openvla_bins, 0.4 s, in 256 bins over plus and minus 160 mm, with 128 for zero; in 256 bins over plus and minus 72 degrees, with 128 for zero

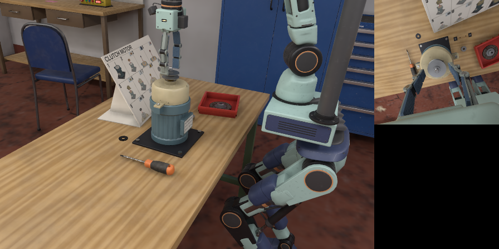R -55 -196 1068, -4 89 46, 41 -41 81, 73. Base. Camera 606, 4 -88 -46

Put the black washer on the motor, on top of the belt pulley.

108 105 114 129 128 128 92 128 128 128
